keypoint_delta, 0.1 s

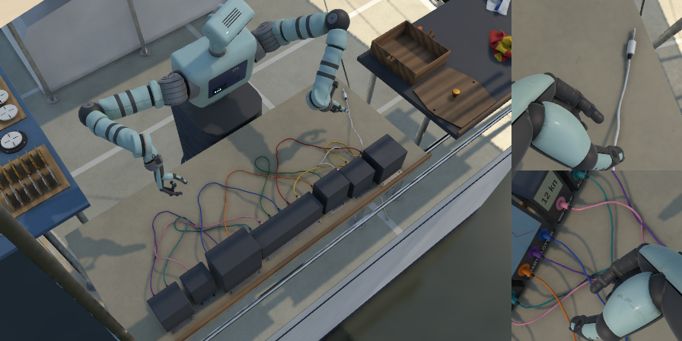R -299 1408 840, 87 50 -4, -43 71 -56, 18, tips 13 18 105, 13 61 105, 5 36 62. L 307 1531 1265, 85 52 -4, 39 -69 -62, 18, tips 12 -18 105, 13 -61 105, 6 -36 62. Base. Camera 1628, -3 84 54, 100 3 0

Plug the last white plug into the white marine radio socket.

R500500500499503498503497503t500500500i500500500m500500499 L511500499493515540489504534t500501500i500500500m500500500
